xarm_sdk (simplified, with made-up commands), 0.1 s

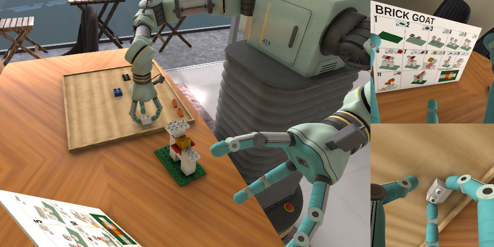R 496 -161 770, 0 0 -100, 12 99 0, 44, tips 0 -30 147, 26 15 147, -26 15 146. L 539 399 1049, 92 -2 -39, 30 -57 76, 142, tips 0 82 147, 71 -41 147, -71 -41 147. Base. Camera 718 524 1345, -38 -66 -65, -88 47 4
right.set_servo_cartesian([495.6, -160.6, 769.9, -180.0, 0.1, 173.0])
right.set_gripper_position(266)
right.move_thumb(0.0, -30.5, 146.8)
right.move_index(26.2, 15.3, 146.7)
right.move_middle(-25.9, 14.9, 146.3)
left.set_servo_cartesian([538.7, 398.5, 1049.0, 116.9, -31.4, 73.8])
left.set_gripper_position(850)
left.move_thumb(0.0, 82.0, 146.6)
left.move_index(71.1, -41.0, 146.5)
left.move_middle(-71.1, -41.0, 146.5)
base.move(0.0, 0.0, 0.0)

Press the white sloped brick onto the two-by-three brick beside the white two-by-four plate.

right.set_servo_cartesian([495.5, -160.5, 770.0, -180.0, 0.1, 173.0])
right.set_gripper_position(209)
right.move_thumb(0.0, -25.5, 146.8)
right.move_index(22.2, 12.8, 146.7)
right.move_middle(-22.4, 13.0, 146.3)
left.set_servo_cartesian([538.8, 398.6, 1048.9, 116.9, -31.4, 73.8])
base.move(0.0, 0.2, 0.0)
